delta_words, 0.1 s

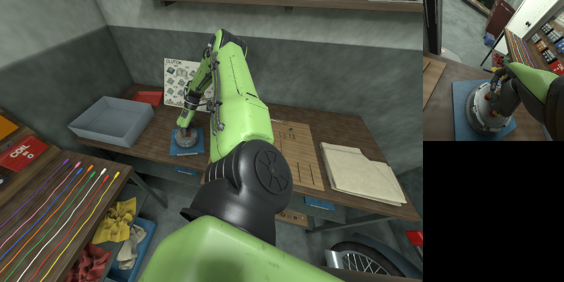R -122 566 496, 0 100 4, -58 3 -82, 0, tips 12 37 107, 24 55 109, 6 44 71, -10 41 62. Base. Head -66 52. Camera 663, 0 79 61, 100 0 0

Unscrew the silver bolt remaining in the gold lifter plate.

R down 1t497499499i503500499m500500500r500500500 B500500500
